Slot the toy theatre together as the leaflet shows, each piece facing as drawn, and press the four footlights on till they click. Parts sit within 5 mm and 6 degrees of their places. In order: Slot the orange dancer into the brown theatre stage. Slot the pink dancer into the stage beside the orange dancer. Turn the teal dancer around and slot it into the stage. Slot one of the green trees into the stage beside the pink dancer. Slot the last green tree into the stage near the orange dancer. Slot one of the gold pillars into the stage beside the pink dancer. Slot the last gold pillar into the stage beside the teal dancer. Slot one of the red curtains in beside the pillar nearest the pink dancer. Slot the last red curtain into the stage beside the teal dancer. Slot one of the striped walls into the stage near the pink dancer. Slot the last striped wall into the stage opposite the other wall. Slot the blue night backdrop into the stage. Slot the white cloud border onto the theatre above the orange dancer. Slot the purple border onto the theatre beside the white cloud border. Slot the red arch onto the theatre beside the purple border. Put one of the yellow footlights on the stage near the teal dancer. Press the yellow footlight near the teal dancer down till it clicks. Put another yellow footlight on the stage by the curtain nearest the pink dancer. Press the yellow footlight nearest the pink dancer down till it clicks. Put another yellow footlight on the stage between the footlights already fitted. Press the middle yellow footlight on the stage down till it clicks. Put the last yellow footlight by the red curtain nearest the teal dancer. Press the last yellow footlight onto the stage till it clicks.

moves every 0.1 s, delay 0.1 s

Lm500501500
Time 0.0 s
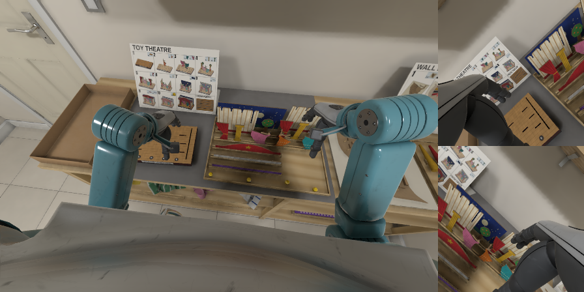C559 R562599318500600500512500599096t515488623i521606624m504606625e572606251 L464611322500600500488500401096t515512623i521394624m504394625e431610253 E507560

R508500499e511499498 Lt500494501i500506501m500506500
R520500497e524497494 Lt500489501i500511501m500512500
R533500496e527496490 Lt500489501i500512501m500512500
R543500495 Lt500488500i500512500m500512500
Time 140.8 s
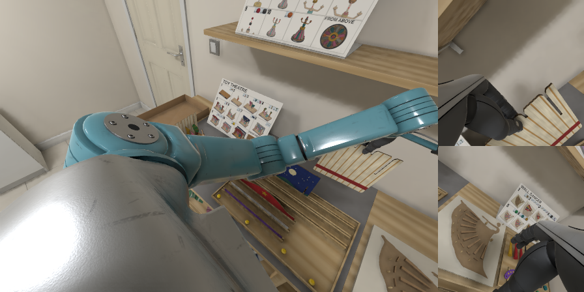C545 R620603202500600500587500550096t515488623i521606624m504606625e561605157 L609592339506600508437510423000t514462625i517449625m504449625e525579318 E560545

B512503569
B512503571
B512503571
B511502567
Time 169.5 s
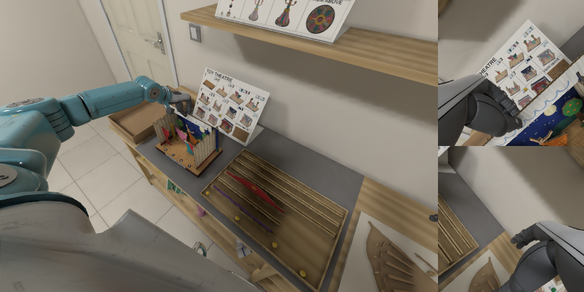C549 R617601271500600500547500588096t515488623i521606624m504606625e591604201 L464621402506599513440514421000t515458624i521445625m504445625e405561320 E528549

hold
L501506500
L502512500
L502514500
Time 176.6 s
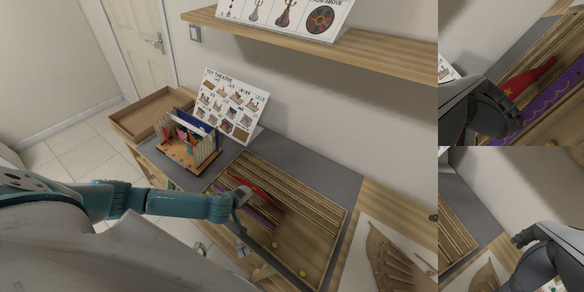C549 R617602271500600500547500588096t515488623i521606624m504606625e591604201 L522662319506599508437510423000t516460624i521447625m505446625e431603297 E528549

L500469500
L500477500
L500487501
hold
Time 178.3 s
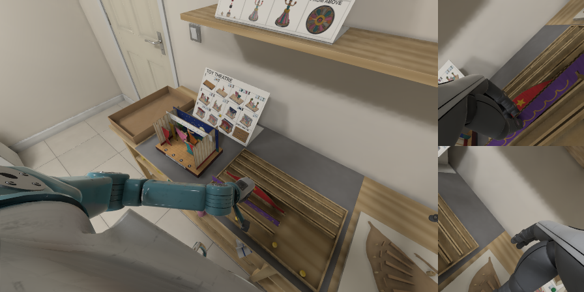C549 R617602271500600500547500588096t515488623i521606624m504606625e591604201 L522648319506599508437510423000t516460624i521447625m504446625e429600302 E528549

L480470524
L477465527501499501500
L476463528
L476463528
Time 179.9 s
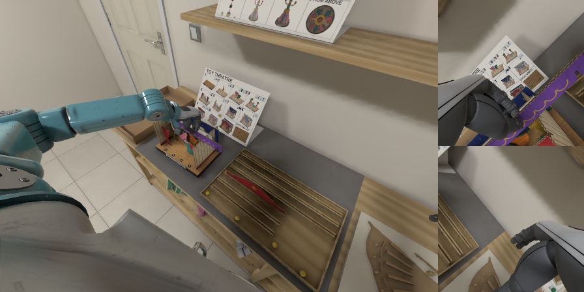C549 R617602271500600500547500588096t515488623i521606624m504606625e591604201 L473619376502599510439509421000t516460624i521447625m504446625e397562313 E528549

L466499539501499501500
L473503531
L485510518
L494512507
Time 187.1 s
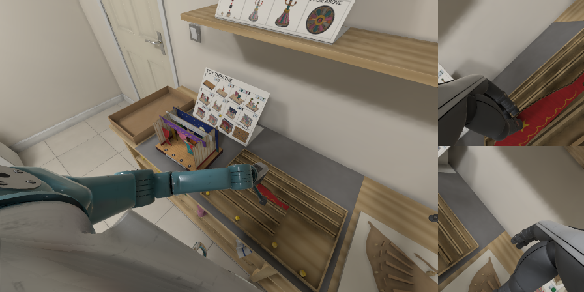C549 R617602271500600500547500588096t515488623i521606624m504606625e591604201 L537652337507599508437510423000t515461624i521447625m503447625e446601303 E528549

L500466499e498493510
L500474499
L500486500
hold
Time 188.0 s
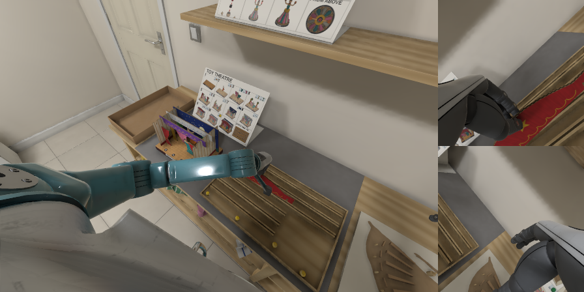C549 R617601271500600500547500588096t515488623i521606624m504606625e591604201 L536637337506600508437510423000t515461624i521447625m503447625e444597309 E528549

L472465516501500501500
L469462518
L469462518500500501500
L467465519
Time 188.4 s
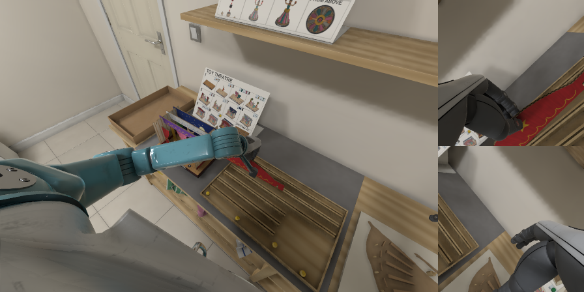C549 R617601271500600500547500588096t515488623i521606624m504606625e591604201 L525622344506599509437511423000t515461624i521447625m503447625e434591314 E528549

L465469520500499501500e471476510
L461481523e466476505
L457493525500500502500
L454499526
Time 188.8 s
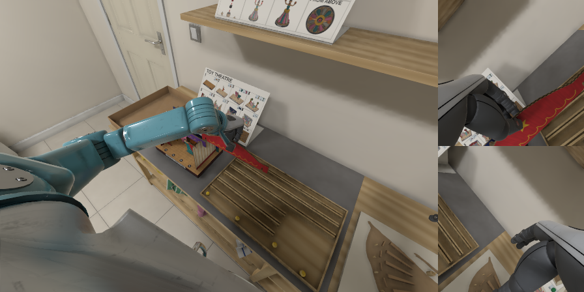C549 R617602271500600500547500588096t515488623i521606624m504606625e591604201 L509610353505599509437510423000t515461624i521447625m503447625e421582318 E528549

L454500526501499501500
L455499527501499501500
L455499527
L454499527501500501500
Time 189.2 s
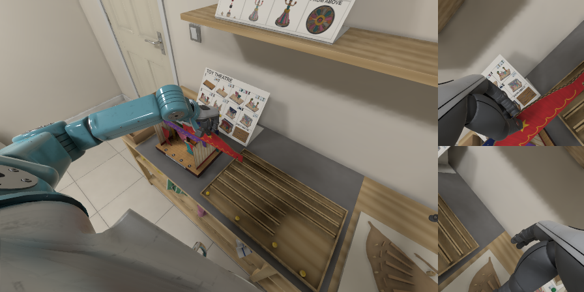C549 R617602271500600500547500588096t515488623i521606624m504606625e591604201 L490610364503599510437509423000t515461624i521447625m503447625e405572314 E528549

L454499526501499501500
L454499526
L454499527500499501500
L455499526501500502500
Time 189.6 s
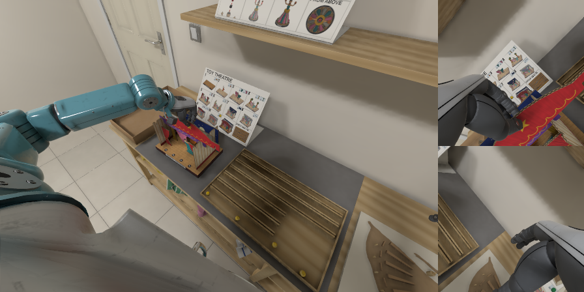C549 R617602271500600500547500588096t515488623i521606624m504606625e591604201 L470609376502599511438509422000t515461624i521447625m503447625e394561310 E528549

L459500524
L472506516
L487512508
L496510503500499501500
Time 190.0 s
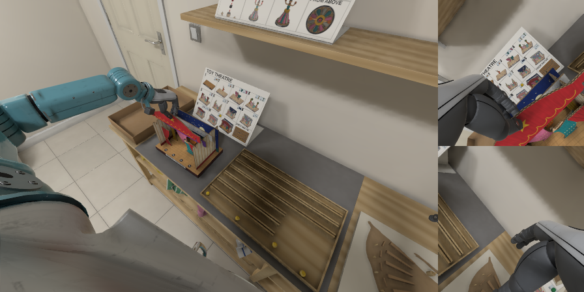C549 R617602271500600500547500588096t515488623i521606624m504606625e591604201 L453610386500599511437509423000t515461624i521447625m503447625e390555308 E528549

hold
L500501500
hold
L500501499
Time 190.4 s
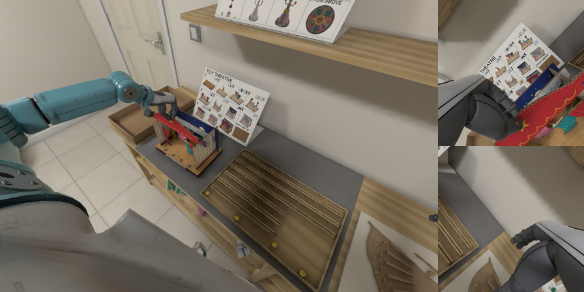C549 R617602271500600500547500588096t515488623i521606624m504606625e591604201 L452612387499599511438509422000t515461624i521447625m503447625e390556308 E528549

L500506499
L500510499
L500513499
L500513500
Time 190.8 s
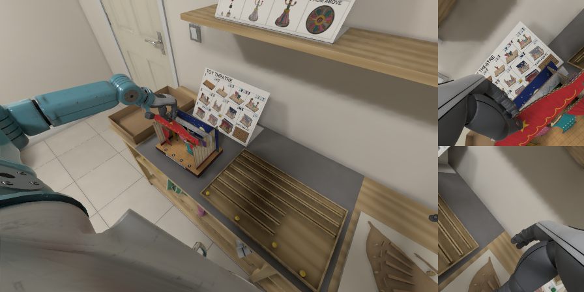C549 R617602271500600500547500588096t515488623i521606624m504606625e591604201 L452615386499599511438509422000t515461624i521447625m503447625e391557308 E528549

L500514500t501484494m501507497
L501513500500501500500
L501513499
L500513500
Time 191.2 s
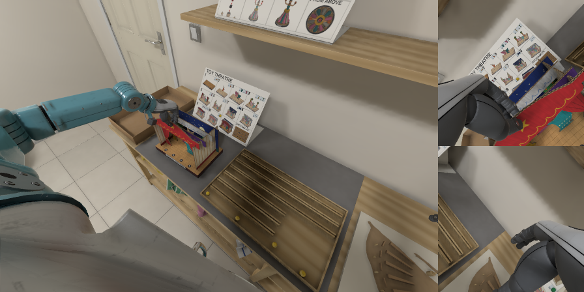C549 R617602271500600500547500588096t515488623i521606624m504606625e591604201 L452621386499599511438508422000t515461624i521447625m504447625e392560308 E528549

L500513500
L500512500
L500507500
hold
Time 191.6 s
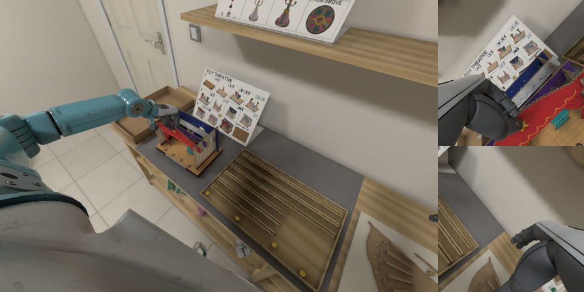C549 R617602271500600500547500588096t515488623i521606624m504606625e591604201 L452626386500599511437509423000t515461624i521447625m504447625e393563308 E528549

hold
L500503500t500492497i499505498m500503498
Lt500501500i500501500m500501500
Li500499500m500499500
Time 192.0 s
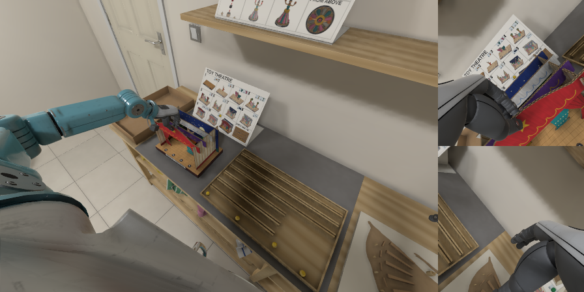C549 R617602271500600500547500588096t515488623i521606624m504606625e591604201 L452626386500599512437509423000t515461624i521447625m504447625e393563308 E528549

L500502499t500501500i500498500m500498500
Lt500501500i500497500m500497500
L500497500t500502500i500497500m500497500
L500489500t500504500i500496500m500496500
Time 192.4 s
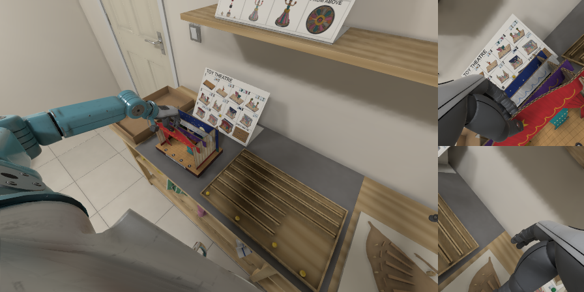C549 R617602271500600500547500588096t515488623i521606624m504606625e591604201 L452627386499599511437508422003t515463624i521445625m504445625e393563308 E528549

L500482500t500503500m500495500
L500480500i500497500
L500481500
L500488500
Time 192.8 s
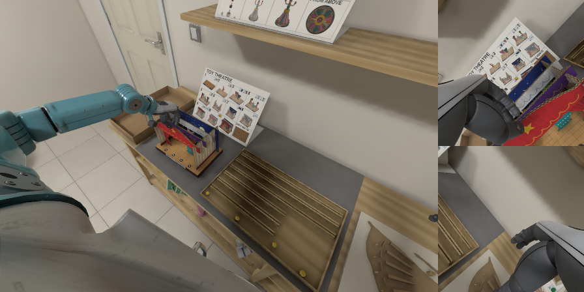C549 R617602271500600500547500588096t515488623i521606624m504606625e591604201 L452621386499599511437509423011t515466624i521441625m504440625e392560308 E528549

L500496500
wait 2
Li500499500
Lt500505501i500493502m501503497
Lt500519503i498478504m501514485
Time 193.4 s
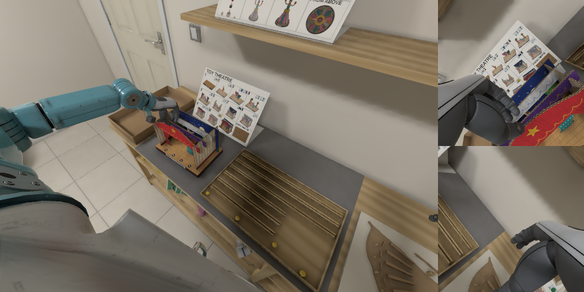C549 R617602271500600500547500588096t515488623i521606624m504606625e591604201 L452617386499599511437509422012t515467624i521440625m504439625e391558308 E528549

Lt500534501i496465501m502519466
Lt500538499i495464497m502513457
Lt501529496i496475495m501503466
hold
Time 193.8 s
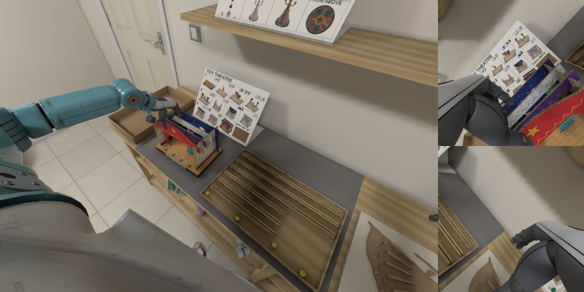C549 R617602271500600500547500588096t515488623i521606624m504606625e591604201 L452617386499599511437509422049t515496626i518406627m506458592e391558308 E528549

Lm500499494
hold
L501501499t499494501i499503501
L504503495500496500500t499488502i499508502
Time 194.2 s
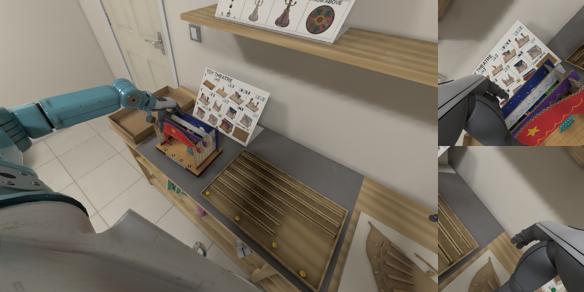C549 R617602271500600500547500588096t515488623i521606624m504606625e591604201 L452617386499599511437509422071t516511623i516394624m506456575e391558308 E528549

L508505489500491500500t500485500i500511501
L512507483499486499500t500487495i500511501
L514509480498483498500t500489490i500511495
L516510479499482498500t501488484i500512489e504512499
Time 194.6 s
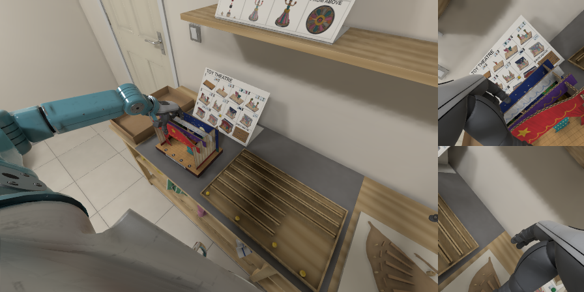C549 R617602271500600500548500588096t515488623i521606624m504606625e591604201 L455620382499599510447508415050t515496623i515406625m506457575e391560307 E528549

L516511478499482499500t501490487i501512483e507517499
L516510478498482499500t501488491i501510486
L516510478498481498500t501489496i501509492
L516510478499481498500t501494499i501509498
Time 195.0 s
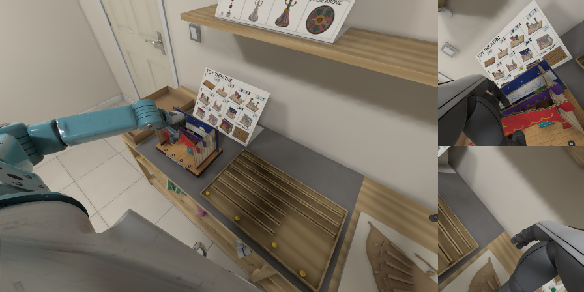C549 R617602271500600500548500588096t515488623i521606624m504606625e591604201 L462624372498600508472507404028t516483608i516422610m506457575e394567306 E528549

L516511477499482499500t500498500i500505500
L516510477498482499500t500501500i501504500
L516510478498482499500i500502500
L516511478498482499500t500499500
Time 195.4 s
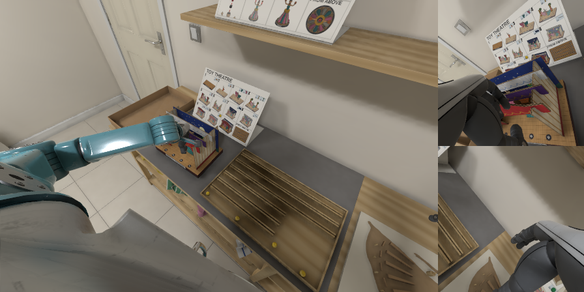C549 R617602271500600500548500588096t515488623i521606624m504606625e591604201 L469628362499600506500506400018t517477607i517430608m506457575e401580305 E528549

L516512478499482499500t500500499i500502500m500500499
L516519477499482499500t500497499i501504499m500500497
L516528478499482499500t500500499i500501500m500500499
L515538479499482498500t500497500i500502499m500500499e528525486
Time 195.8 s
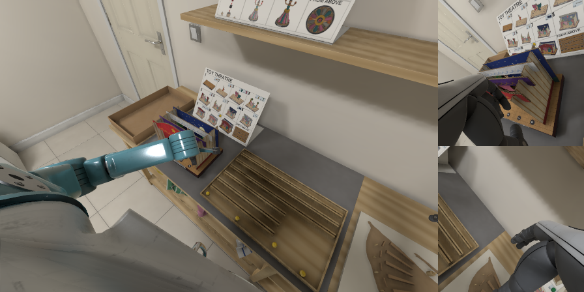C549 R617602271500600500548500588096t515488623i521606624m504606625e591604201 L476634352500600504527503404016t517476606i517433607m506457574e413592302 E528549

L514545480500483498500t500500501i499498501m500500502e527523484
L514548480500484499500e527522481
L514548480500485499500e528520480
L513547480500485498500i500499500e528517480
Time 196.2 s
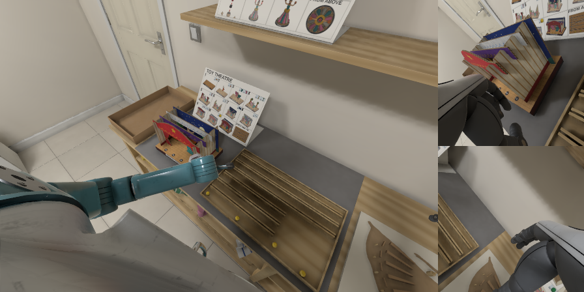C549 R617602271500600500548500588096t515488623i521606624m504606625e591604201 L482653343502600503551502414015t517475606i517432608m506457574e425602295 E528549

L512544481500485498500
L511536485500488498500
L508526489501492499500
L503514494501496500500
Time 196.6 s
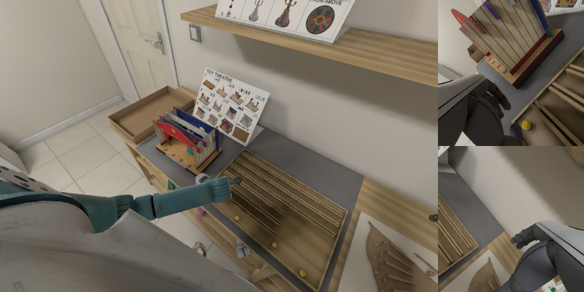C549 R617602271500600500548500588096t515488623i521606624m504606625e591604201 L487671336504600503568500427016t517475606i517431608m506457574e437609287 E528549

L501504498
hold
hold
hold
hold
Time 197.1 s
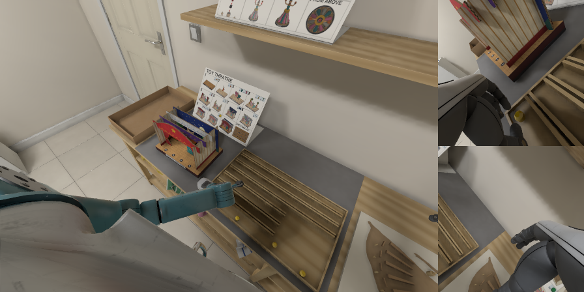C549 R617602271500600500547500588096t515488623i521606624m504606625e591604201 L488675334504600504571501429016t517475606i517431608m506457574e440609286 E528549

L497504505
L494508510
L496511507
L500511501
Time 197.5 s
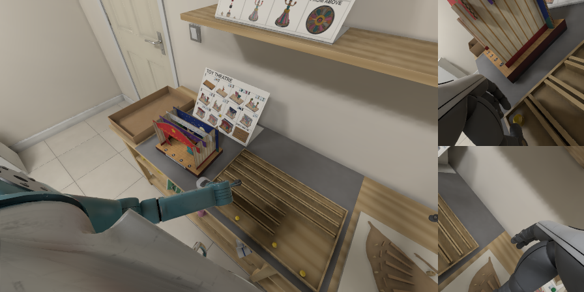C549 R617602271500600500547500588096t515488623i521606624m504606625e591604201 L487677337504600504571501429016t517475606i517431608m506457574e440609286 E528549

L505507496
L507502494
L507500493
L507500492
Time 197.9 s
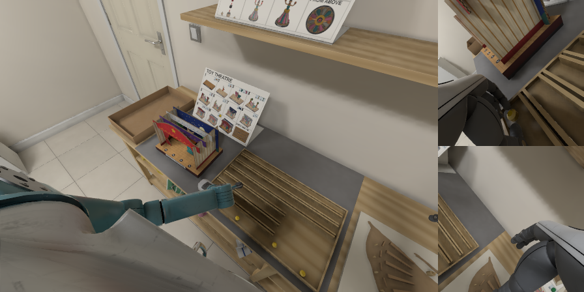C549 R617602271500600500547500588096t515488623i521606624m504606625e591604201 L489680335504600504571501429016t517475606i517431608m506457574e442610285 E528549

L508500492
L508500492
L507500493
L506500494
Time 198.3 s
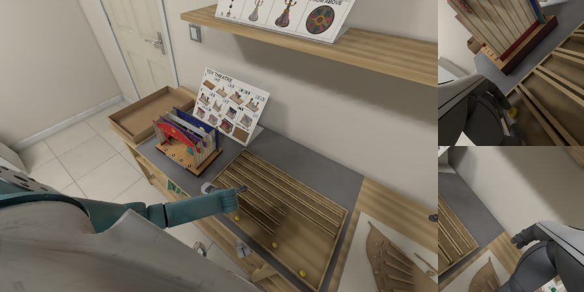C549 R617602271500600500547500588096t515488623i521606624m504606625e591604201 L492680332504600504571500429016t517475606i517431608m506457574e444610284 E528549

L501498498
L497495503e495498505
hold
L499498502
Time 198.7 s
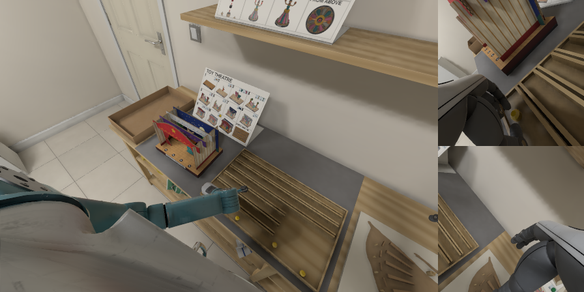C549 R617602271500600500547500588096t515488623i521606624m504606625e591604201 L492678331504600505571501429016t517475606i517431608m506457574e444610284 E528549

hold
hold
L499500502500503500500
L499501504500506500500
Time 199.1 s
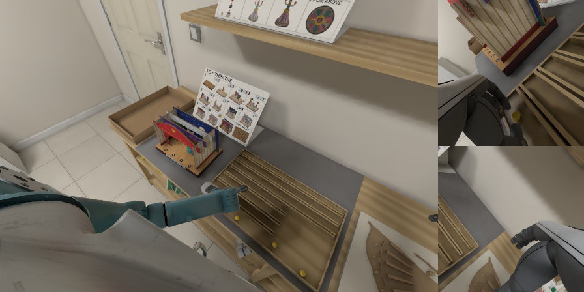C549 R617602271500600500548500588096t515488623i521606624m504606625e591604201 L492678332504600504570501429016t517475606i517431608m506457574e444610285 E528549

L499504503500506500500
L500506502500504500500
L502505498
L504502495
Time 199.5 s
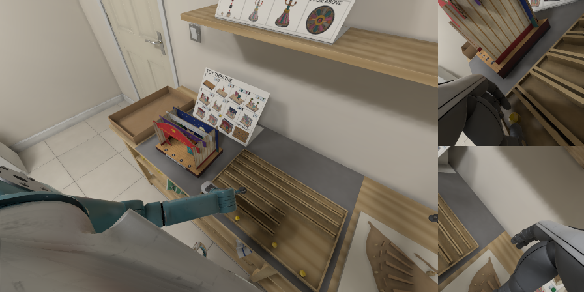C549 R617602271500600500547500588096t515488623i521606624m504606625e591604201 L492680333504600504565501424016t517475606i517431608m506457574e442610285 E528549

L502498497
L498495502
L497496503
hold
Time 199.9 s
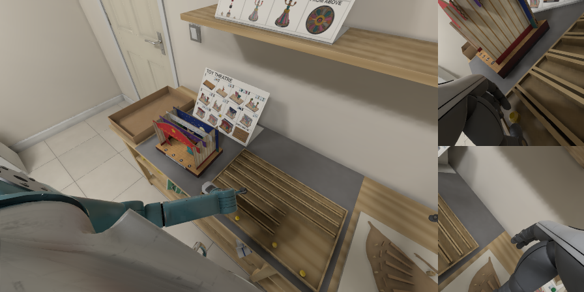C549 R617602271500600500547500588096t515488623i521606624m504606625e591604201 L492679332504600504565501424016t517475606i517431608m506457574e442610285 E528549

hold
L500504501
L499508502
L499508502
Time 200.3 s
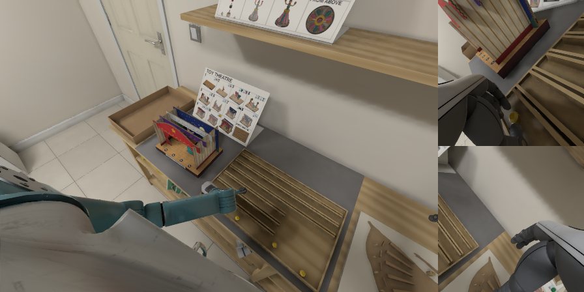C549 R617602271500600500547500588096t515488623i521606624m504606625e591604201 L492680333504600504565501424016t517475606i517431608m506457574e442610285 E528549

L500507501
hold
L500503500t501500500
Lt501497500i500503500
Lt501495500i500505500
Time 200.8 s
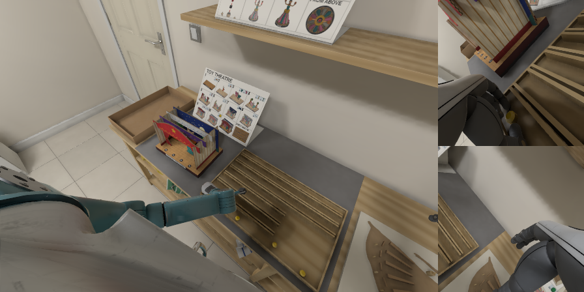C549 R617602271500600500547500588096t515488623i521606624m504606625e591604201 L492682333504600504565501424015t516475606i517431607m506457574e443610285 E528549

hold
Li501504501
Li501504501
Li500504501
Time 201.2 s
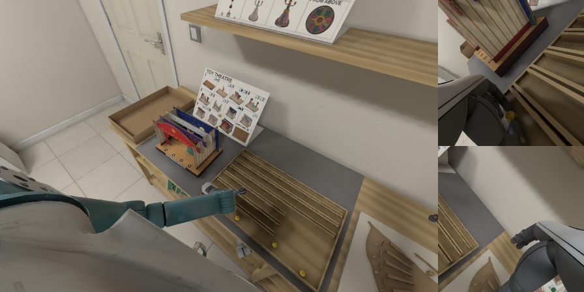C549 R617602271500600500547500588096t515488623i521606624m504606625e591604201 L492682333504600504565501424009t517471606i518436607m506457574e443610285 E528549

Lt500498501i500504501
Lt500497500i500505500
L499503499499501500500t500496500
L499503499t500499499i500501499m500500499
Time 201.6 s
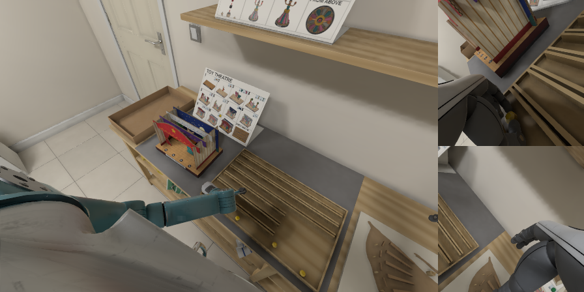C549 R617602271500600500547500588096t515488623i521606624m504606625e591604201 L492682333504600504565501424005t517469606i518440608m506457574e443610285 E528549

Lt501498499i501502499m500500497
hold
Lt501497499i501503499m500500497
L500499499i500504499m500500497
L500495499
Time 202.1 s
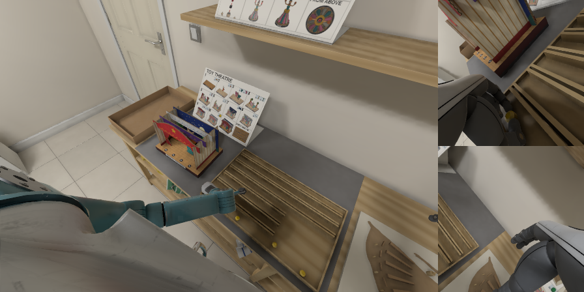C549 R617602271500600500547500588096t515488623i521606624m504606625e591604201 L492682333504600504565500424005t518468606i519440607m506457571e443610285 E528549

L500492500t500498499m500500497
L499491500
L500488500m500500497
L500486500
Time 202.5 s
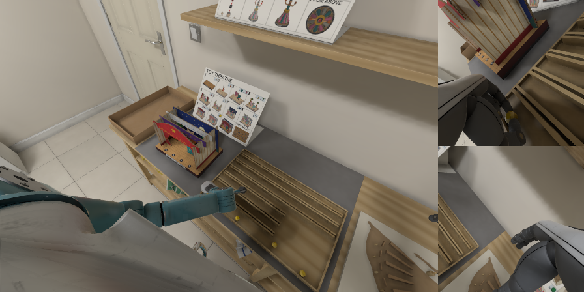C549 R617602271500600500547500588096t515488623i521606624m504606625e591604201 L492679333504600504564500424005t518468606i518440608m506456568e441610285 E528549

L500490500
Lm500499498
hold
hold
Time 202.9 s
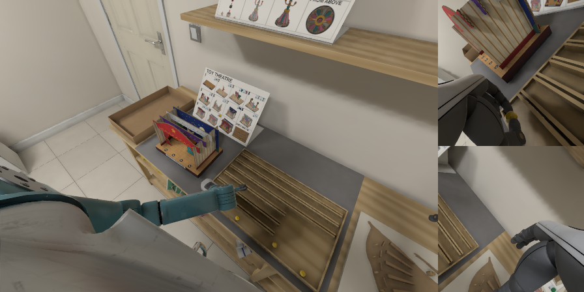C549 R617602271500600500547500588096t515488623i521606624m504606625e591604201 L492675333504600504564500424005t518468606i518440608m506456565e440610285 E528549

L490499507500504500500e487496507
L478498516500508500500e473492511
L466497524500512500500e461488512
L459496528500515500500e454483513
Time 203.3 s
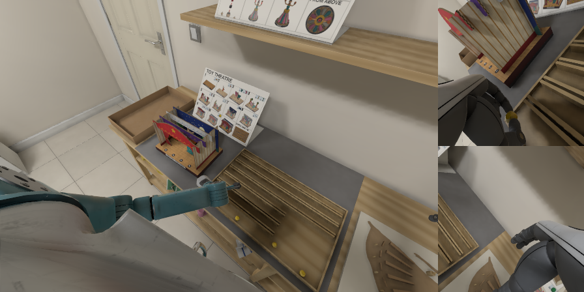C549 R617602271500600500547500588096t515488623i521606624m504606625e591604201 L486674337504600503558500419005t518468606i518440608m506455565e435608288 E528549

L456496530500516500500e452477514
L456496531500517499500
L456496531500517499500
L455495530500516500500
